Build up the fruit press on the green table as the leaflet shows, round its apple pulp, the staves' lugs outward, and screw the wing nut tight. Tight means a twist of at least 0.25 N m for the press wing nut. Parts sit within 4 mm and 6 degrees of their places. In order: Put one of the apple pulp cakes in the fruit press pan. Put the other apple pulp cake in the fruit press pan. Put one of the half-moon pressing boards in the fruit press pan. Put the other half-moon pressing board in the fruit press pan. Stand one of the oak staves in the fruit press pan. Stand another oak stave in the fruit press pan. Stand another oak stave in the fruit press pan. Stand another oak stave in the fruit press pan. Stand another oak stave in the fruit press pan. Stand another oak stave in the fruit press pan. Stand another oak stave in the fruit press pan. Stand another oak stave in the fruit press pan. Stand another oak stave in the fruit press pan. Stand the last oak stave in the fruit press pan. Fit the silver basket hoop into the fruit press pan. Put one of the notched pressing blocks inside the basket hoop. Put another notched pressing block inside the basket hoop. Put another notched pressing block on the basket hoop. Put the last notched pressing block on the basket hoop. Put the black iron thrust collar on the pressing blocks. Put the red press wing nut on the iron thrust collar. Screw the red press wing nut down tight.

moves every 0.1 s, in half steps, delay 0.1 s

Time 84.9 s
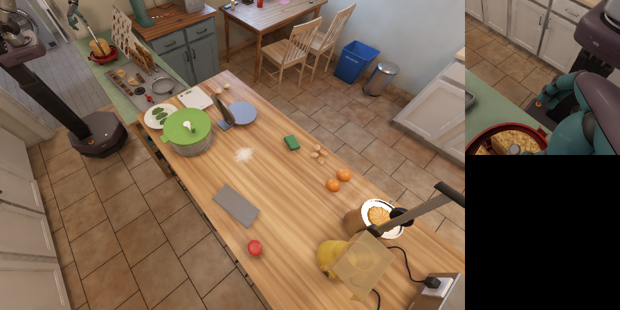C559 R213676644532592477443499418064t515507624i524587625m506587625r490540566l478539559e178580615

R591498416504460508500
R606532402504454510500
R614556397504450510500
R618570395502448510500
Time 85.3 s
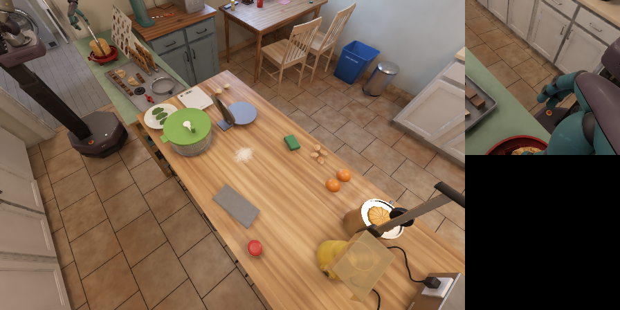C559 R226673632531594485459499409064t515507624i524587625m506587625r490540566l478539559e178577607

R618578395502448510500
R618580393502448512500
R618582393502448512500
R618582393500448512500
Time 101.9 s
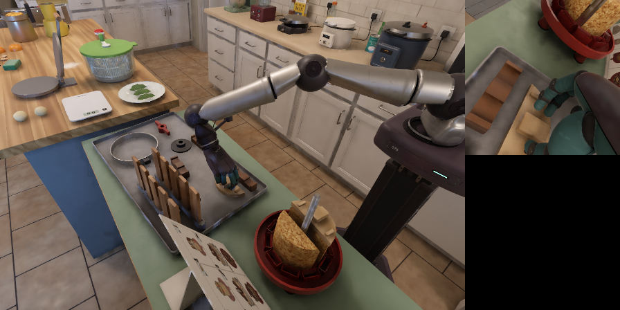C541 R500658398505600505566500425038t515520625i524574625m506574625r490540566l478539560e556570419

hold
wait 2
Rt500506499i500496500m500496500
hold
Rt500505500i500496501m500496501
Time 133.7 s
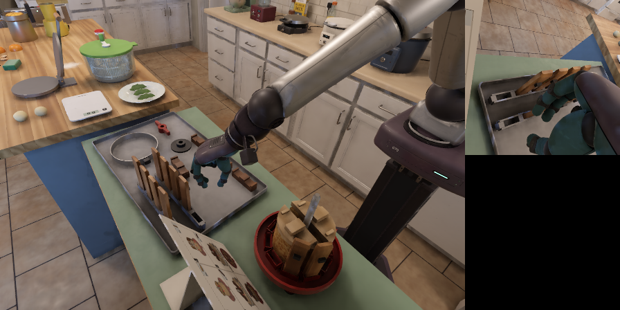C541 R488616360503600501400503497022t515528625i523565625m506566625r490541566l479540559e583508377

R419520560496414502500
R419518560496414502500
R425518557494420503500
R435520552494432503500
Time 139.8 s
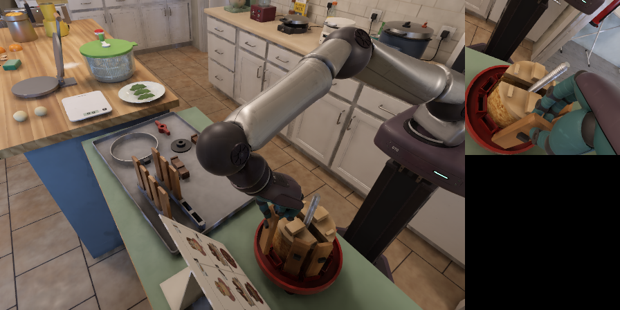C541 R526608330500600500594500534006t515537624i523559625m506558625r490542556l478542551e559543382

R515502493502480500500
hold
hold
hold
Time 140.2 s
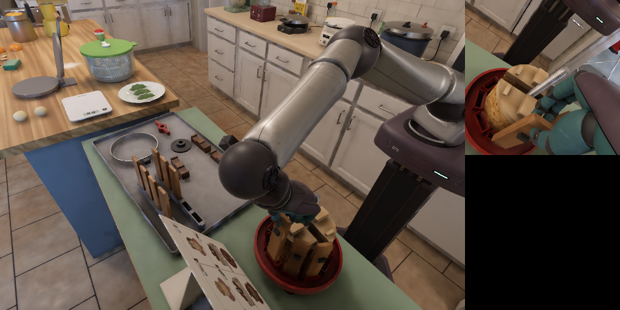C541 R530609328500600501587499550006t515537624i523559625m506558625r490543556l478542551e560542379

hold
R502498502
hold
R502498504
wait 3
R507504505500498498500
R513512507502496496500
R513522507e492518501
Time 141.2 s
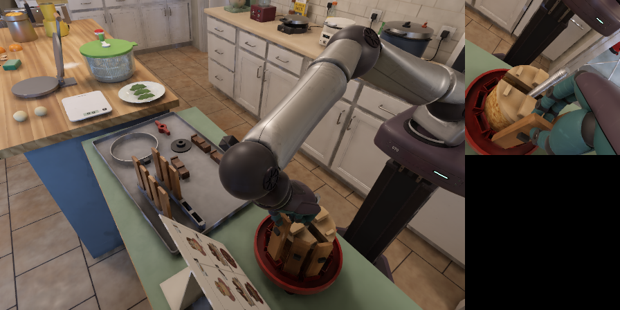C541 R530609328501600501586499550006t515537624i523559625m506558625r490543556l478542551e560542379

R509530505502498498500
R504536504
R502536502
R502524502
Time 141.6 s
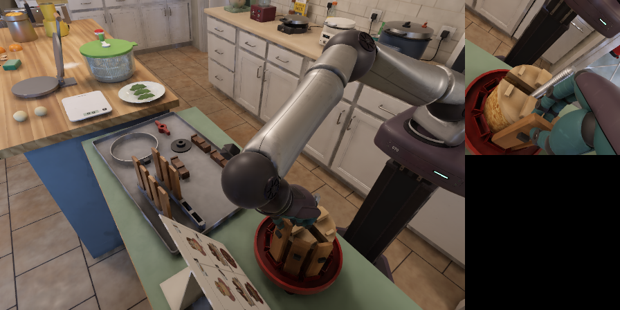C541 R532613329502600502586497552006t515537624i523559625m506558625r490543556l478542551e559544380

R502512502
hold
hold
hold
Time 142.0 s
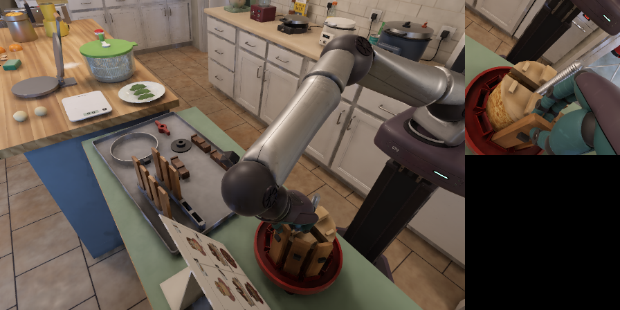C541 R532617329502600502586497552006t515537624i523558625m506558625r490543556l478542551e558546379

R500514500
R500526500
R500524500
hold
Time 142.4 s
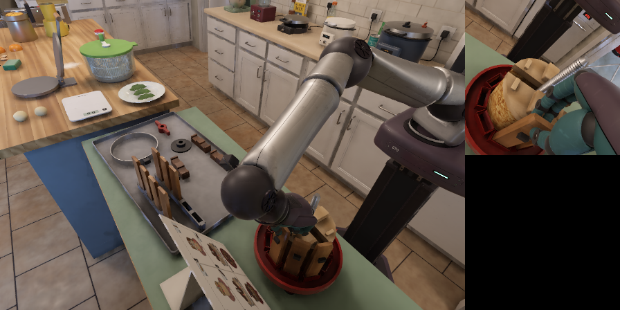C541 R531619328502600502586497552006t515537624i523558625m506558625r490543556l478542551e558547379

hold
R502500502
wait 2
Rt500509497i499495498m500495498
Rt500499500i500499500m500499500
Rt500498500i500502500m500502500
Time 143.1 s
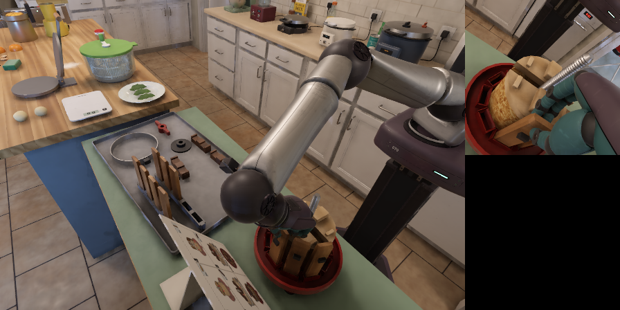C541 R531620328502600502586497552008t514535624i523559625m506558625r490543556l478542551e558548379

Rt500497500i500504500m500504500
Ri500504500
Rt500498500i500502500r500500501
Rm500501500r500497503l500499501
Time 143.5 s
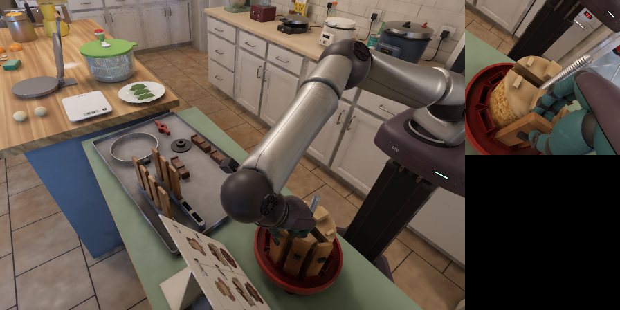C541 R531620328502600502586497552014t514532624i523562625m506562625r490543556l478542551e558548379

Rt501499500r500498506l501498505
R502482504r500499504l500499504
R500450504500502500500r500500506l501499506
R495432511500510500500t500499500
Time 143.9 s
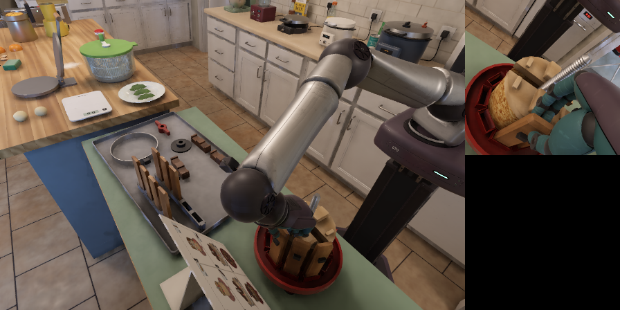C541 R531619329502600502586497552016t515531624i523563625m506563625r490540561l478540555e558547379

R486434519500522500500r500500504l501499503
R473454537500542500500l500500502
R455474554500566500500l500500501
R442490570500586500500e487512576
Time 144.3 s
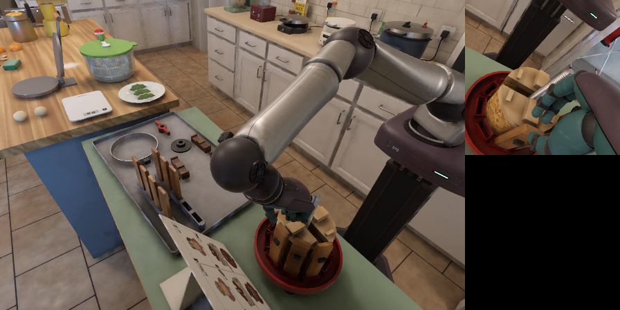C541 R528610332503600502592497538017t515531624i523563625m506563625r490540566l479539559e559543382

R433500575498596500500e488518585
R427508575498602502500e490518587
R424512569500604502500e494520583
R422514563500604502500
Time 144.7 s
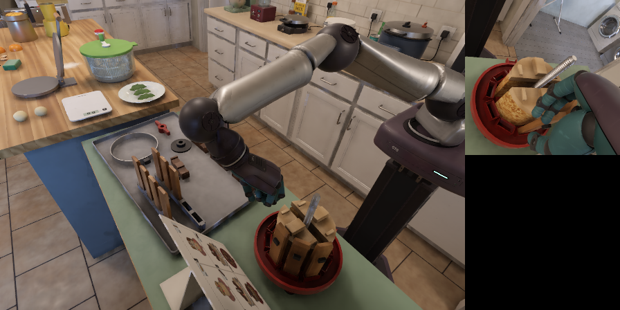C541 R516610345502600500597498478017t515531624i523563625m506563625r490540566l479539559e557545398

R419516560500604500500
R417516554498604502500
R414516550500604502500
R414516544500604502500
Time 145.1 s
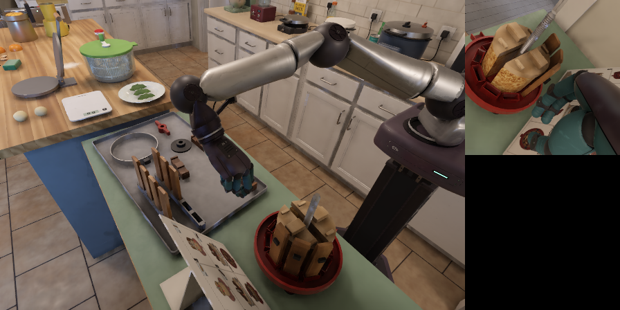C541 R504613353502600499574498432017t515531624i523563625m506563625r490540566l479539559e557547407

R411516538500604502500
R408516531500604502500
R406516527500604502500
R404516521500604502500
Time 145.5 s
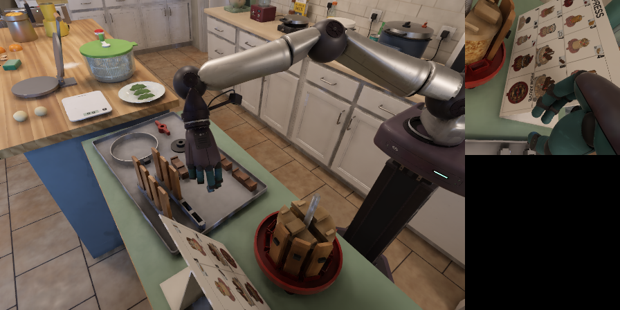C541 R489616360501600499523499403017t515531624i523563625m506563625r490540566l479539559e559548416

R401516515500604504500
R398518509502604504500
R398520505502604504500
R404522501502596502500
